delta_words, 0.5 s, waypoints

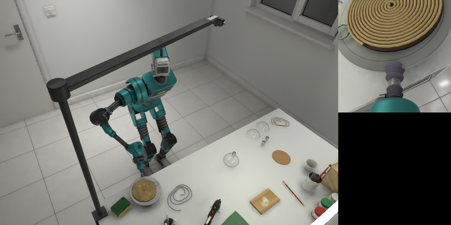R -112 1290 822, 24 57 -78, -96 0 -30, 40. Camera 1334, 2 68 74, 100 -3 0

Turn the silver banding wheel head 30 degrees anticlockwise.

R left 14 up 2 near 3 ccw 8
